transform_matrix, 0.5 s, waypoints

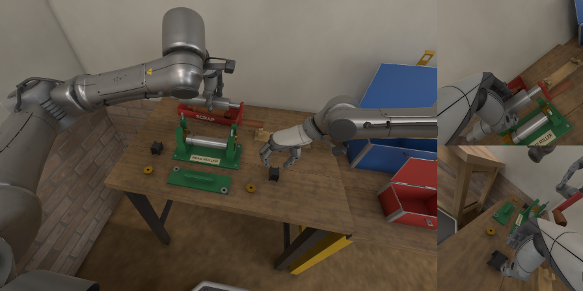R 535 -111 74, -1 0 -100, 1 100 0, 41, tips 14 22 134, 25 79 136, 6 80 136, -11 43 72. L 602 107 238, -1 -1 -100, -100 10 1, 28, tips 15 -29 134, 27 -73 135, 7 -73 135, -10 -74 131. Base. Head 9 47. Camera 136 12 572, 66 11 -74, 16 -99 0
right matrix: -1.000 0.013 -0.005 0.535 0.013 1.000 0.002 -0.111 0.005 0.002 -1.000 0.074; gripper: 0.041; thumb: 0.014 0.022 0.134; index: 0.025 0.079 0.136; middle: 0.006 0.080 0.136; ring: -0.011 0.043 0.072
left matrix: -0.095 -0.995 -0.010 0.602 -0.995 0.095 -0.007 0.107 0.008 0.009 -1.000 0.238; gripper: 0.028; thumb: 0.015 -0.029 0.134; index: 0.027 -0.073 0.135; middle: 0.007 -0.073 0.135; ring: -0.010 -0.074 0.131
base: 0.000 0.000 0.000
head: 0.164 0.828

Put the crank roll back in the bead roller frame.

right matrix: -1.000 0.013 -0.005 0.534 0.013 1.000 0.001 -0.111 0.005 0.001 -1.000 0.075; gripper: 0.042; thumb: 0.014 0.021 0.134; ring: -0.010 0.044 0.071
left matrix: -0.071 -0.997 -0.002 0.602 -0.997 0.071 -0.005 0.107 0.005 0.001 -1.000 0.160; gripper: 0.013; thumb: 0.020 -0.071 0.115; index: 0.023 -0.047 0.126; middle: 0.006 -0.059 0.130; ring: -0.011 -0.066 0.129
